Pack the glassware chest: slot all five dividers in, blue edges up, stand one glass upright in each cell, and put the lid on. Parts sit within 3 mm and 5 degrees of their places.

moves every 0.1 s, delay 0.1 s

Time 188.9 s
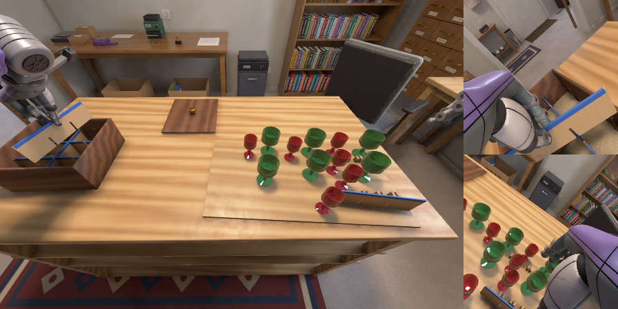C548 R584542293500600500501500600096t515488623i521606624m504606625r487607622e621512205 L378572347493600502597507477000t515460624i524446625m506446626r490463562e386517268 E500548

L500517500500495501500
L500515500500490500500
L500511500500487500500
L499509501500487500500
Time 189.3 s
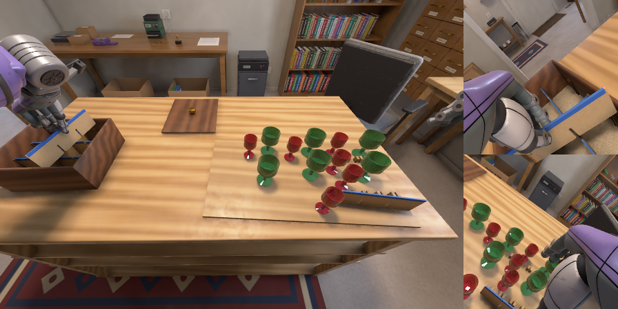C548 R584542293500600500501500600096t515488623i521606624m504606625r487607622e621512205 L378579347493600501599508488000t515460624i524446625m506446626r490463562e388520272 E500548

L499508501500488500500e510501513
L500506500500491500500e508499510
L500503500500495500500
L500501500500498500500
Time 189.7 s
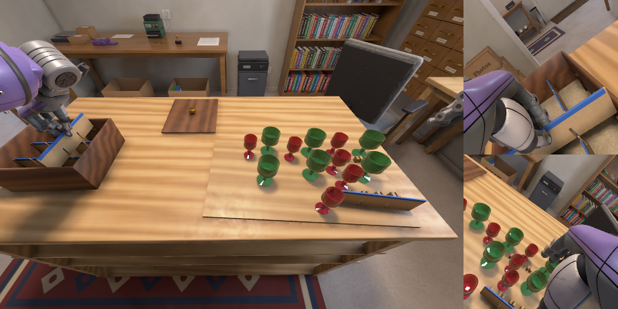C548 R584542293500600500501500600096t515488623i521606624m504606625r487607622e621512205 L377581348493600500600507502000t515460624i524446625m506446626r490463562e391520276 E500548

hold
hold
hold
L500502499
L500504499
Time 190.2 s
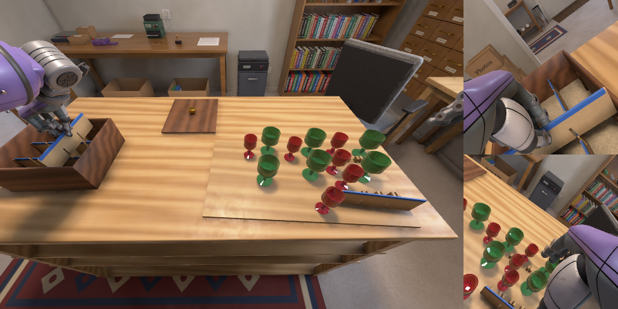C548 R584542293500600500501500600096t515488623i521606624m504606625r487607622e621512205 L377582347492600500600508502000t515460624i524446625m506446626r490463562e391520276 E500548

L500504499499499500500
L500502500500498500500
L500501501500499500500
L500501501500501500500
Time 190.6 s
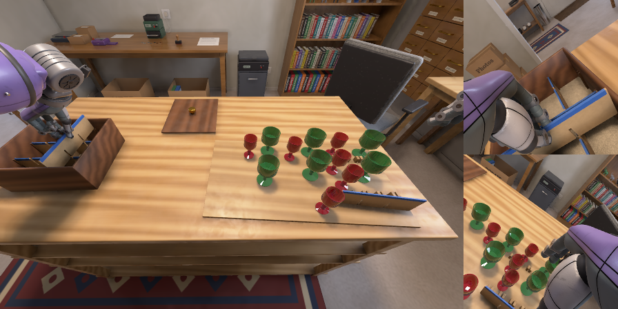C548 R584542293500600500501500600096t515488623i521606624m504606625r487607622e621512205 L377583347492600499600508504000t515460624i524446625m506446626r490463562e391520276 E500548

L500501501500503500500
L500501500500503500500
L500500500500501500500
L500500500500498499500
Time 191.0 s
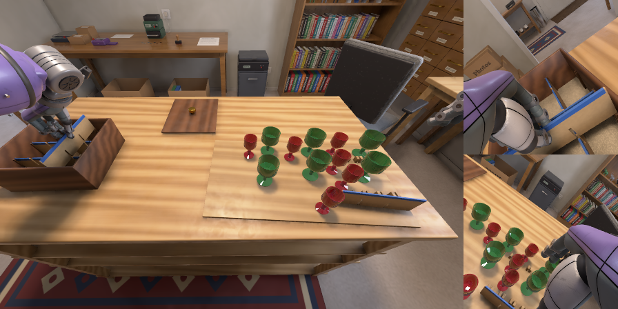C548 R584542293500600500501500600096t515488623i521606624m504606625r487607622e621512205 L377583348492600499600508501000t515460624i524446625m506446626r490463562e391521276 E500548

L500501500500497499500
L500501499500497500500
L500501499500500501500
L500501499500502500500
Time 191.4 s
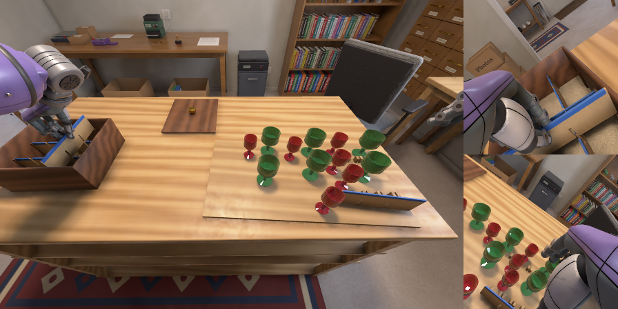C548 R584542293500600500501500600096t515488623i521606624m504606625r487607622e621512205 L377583347493600499600507504000t515460624i524446625m506446626r490463562e391521276 E500548

L500501500500503500500
L500501500500502500500
hold
L500501501500498500500
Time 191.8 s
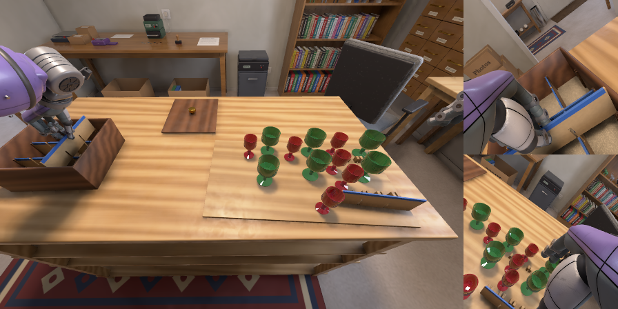C548 R584542293500600500501500600096t515488623i521606624m504606625r487607622e621512205 L377584347493600499600507501000t515460624i524446625m506446626r490463562e391521276 E500548

L500501501500497500500
L500501501
L500501500
L500501500500501500500
L500501499500502500500
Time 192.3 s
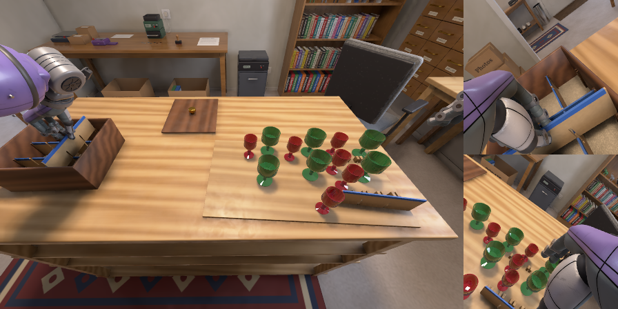C548 R584542293500600500501500600096t515488623i521606624m504606625r487607622e621512205 L377584348493600499600507503000t515460624i524446625m506446626r490463562e391521276 E500548

L500501499500503500500
L500501499500501500500
L500501499500498500500
L500501500500497500500
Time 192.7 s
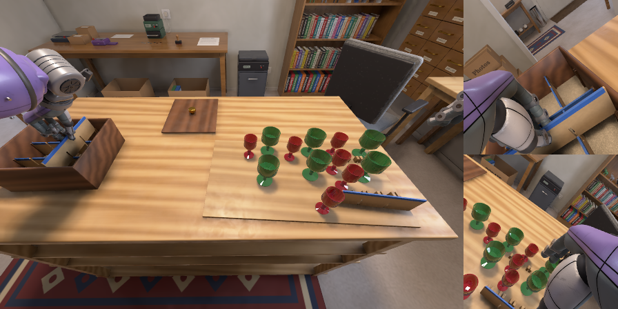C548 R584542293500600500501500600096t515488623i521606624m504606625r487607622e621512205 L377585347493600499600507501000t515460624i524446625m506446626r490463562e391521276 E500548

L500501500
L500502501499500500500
hold
L500501501499501500500
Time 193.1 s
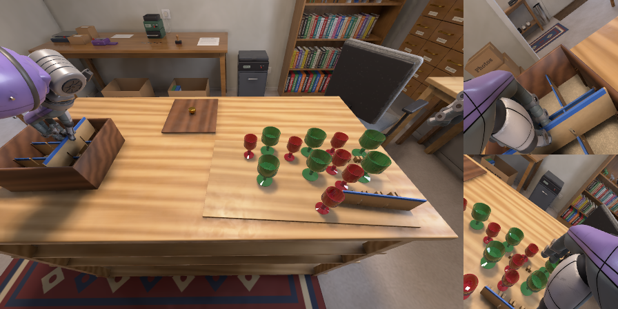C548 R584542293500600500501500600096t515488623i521606624m504606625r487607622e621512205 L377585347493600498600507503000t515460624i524446625m506446626r490463562e391522277 E500548

L500500501
hold
hold
L500505500
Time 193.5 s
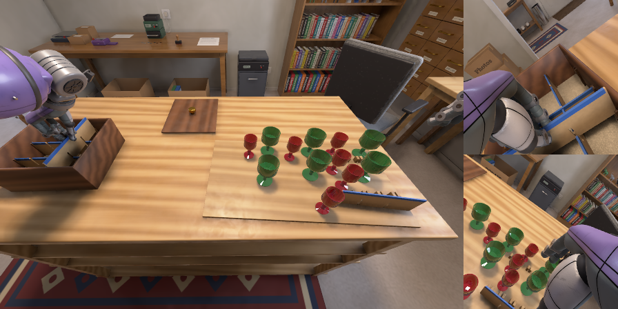C548 R584542293500600500501500600096t515488623i521606624m504606625r487607622e621512205 L377586348493600498600507502000t515460624i524446625m506446626r490463562e392522277 E500548

L500511500
L500513500
L500512500
L500508499
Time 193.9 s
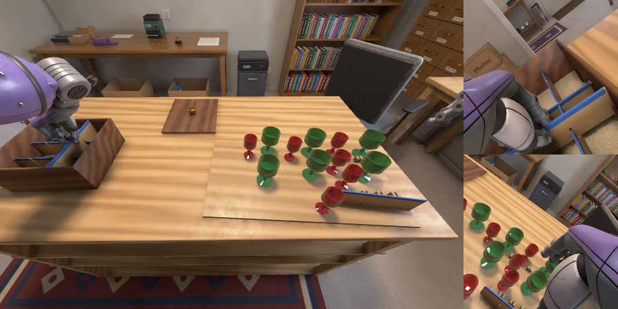C548 R584542293500600500501500600096t515488623i521606624m504606625r487607622e621512205 L377590348493600498600507502000t515460624i524446625m506446626r490463562e392524278 E500548

L499504499
L500502499
L501502500
L502502501
